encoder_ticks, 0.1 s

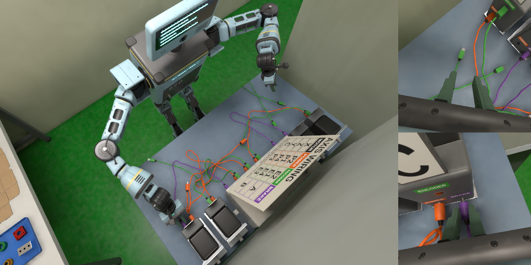R joints 104 59 -99 75 75 -40 25, 656 -465 54, 57 0 -82, 0 -100 -1, 16. L joints 125 73 -103 129 67 -88 91, 448 378 172, 34 24 -91, 58 -82 0, 31. Torso joints 440. Base. Camera 808 -385 1198, -37 23 -90, 64 77 -7
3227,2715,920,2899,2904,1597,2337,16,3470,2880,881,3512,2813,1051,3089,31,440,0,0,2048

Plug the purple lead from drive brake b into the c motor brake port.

3224,2703,923,2881,2904,1602,2332,9,3470,2879,881,3510,2813,1052,3088,31,440,0,0,2048
